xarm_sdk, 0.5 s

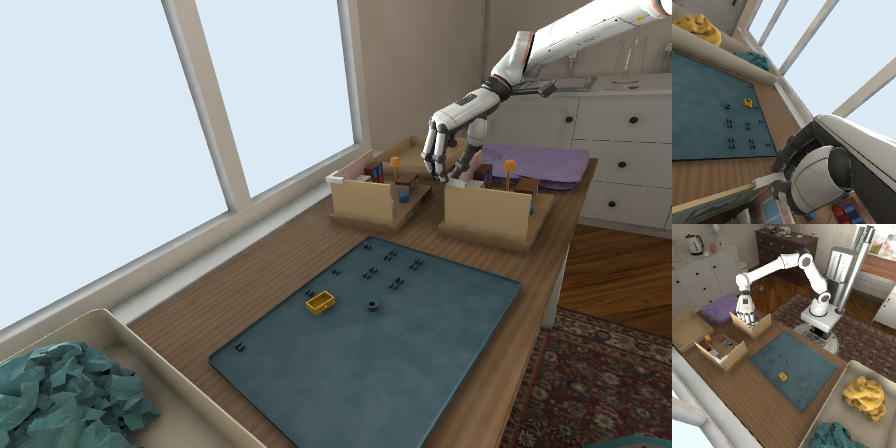R 648 -220 162, 14 11 -98, 68 71 18, 9, tips 21 51 176, 33 81 178, 9 81 178, -14 61 79, -31 59 72. Base. Camera 337 532 486, 60 -65 -47, -78 -61 -14
arm.set_servo_cartesian([648.2, -220.4, 161.8, 169.7, 1.5, 136.1])
arm.set_gripper_position(54)
arm.move_thumb(21.2, 51.0, 176.0)
arm.move_index(33.3, 80.7, 178.0)
arm.move_middle(8.7, 81.3, 178.0)
arm.move_ring(-13.9, 60.9, 79.2)
arm.move_little(-30.9, 59.3, 72.3)
base.move(0.0, 0.0, 0.0)

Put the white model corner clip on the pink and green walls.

arm.set_servo_cartesian([650.1, -218.7, 158.9, 175.1, 1.1, 136.2])
arm.set_gripper_position(0)
arm.move_thumb(22.5, 61.2, 172.9)
arm.move_index(31.6, 72.8, 175.1)
arm.move_middle(8.6, 76.8, 176.0)
arm.move_ring(-14.3, 60.9, 78.9)
arm.move_little(-30.3, 59.2, 72.4)
